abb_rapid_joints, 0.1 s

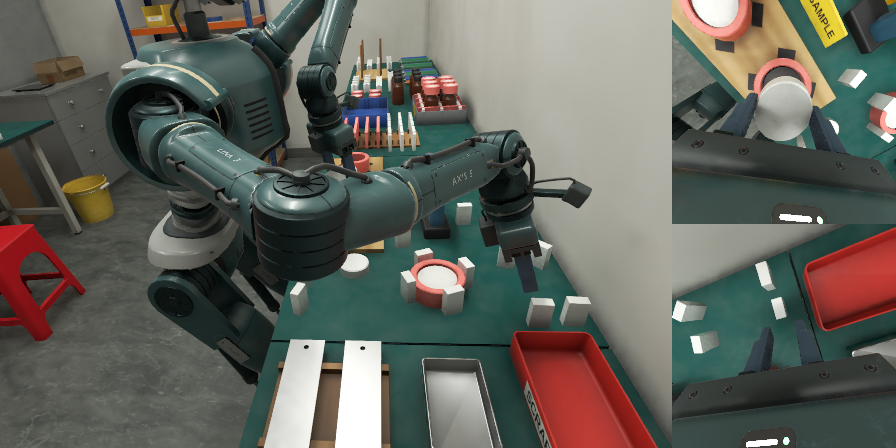R joints 84 47 -90 93 69 -75 -124, 567 -252 105, 33 -5 -94, -13 -99 1, 30. L joints 133 6 -118 135 -75 56 -26, 258 50 148, 15 11 -98, 64 -76 1, 66. Torso joints 372. Base. Camera 351 -745 513, -12 84 -52, 99 9 -8
T_ROB_R: MoveAbsJ [84.0,46.9,-89.8,92.6,69.1,-75.1,-124.3], vmax, fine, tool0;
T_ROB_R: g_MoveTo 29.8;
T_ROB_L: MoveAbsJ [132.8,6.1,-118.4,135.3,-75.2,56.2,-26.1], vmax, fine, tool0;
T_ROB_L: g_MoveTo 66.5;
Set_torso [372.1];
Set_base [0.0,0.0,0.0];

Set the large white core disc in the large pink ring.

T_ROB_L: MoveAbsJ [128.7,0.8,-125.2,134.9,-84.8,50.5,-19.3], vmax, fine, tool0;
T_ROB_L: g_MoveTo 65.0;
Set_base [0.0,0.1,0.0];
